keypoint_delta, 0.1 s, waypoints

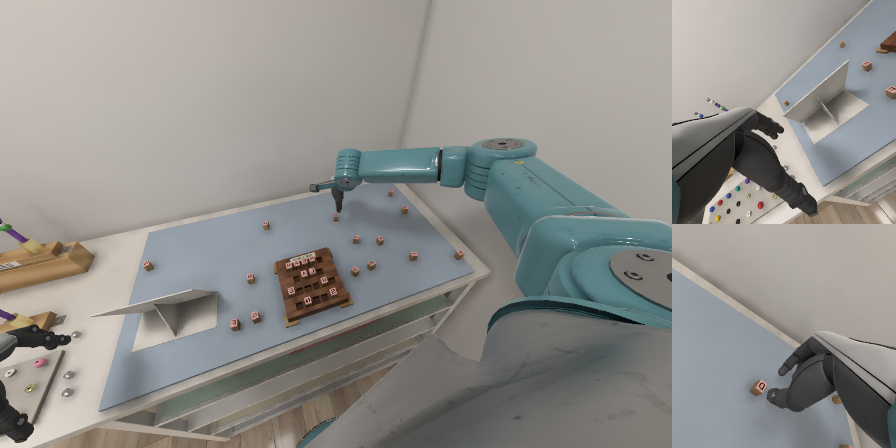R 7 476 564, 0 100 0, -9 0 100, 13, tips 15 27 124, 16 67 125, 7 44 74. L -421 391 74, 0 100 0, 40 0 -92, 96, tips 15 12 123, 21 -106 124, 4 -106 125. Base. Head -35 45. Camera 552, 0 71 71, 100 0 0

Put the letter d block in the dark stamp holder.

R498503499502501498500501506t500500500i500500500m500500500 L500500500 B500500500 E501500
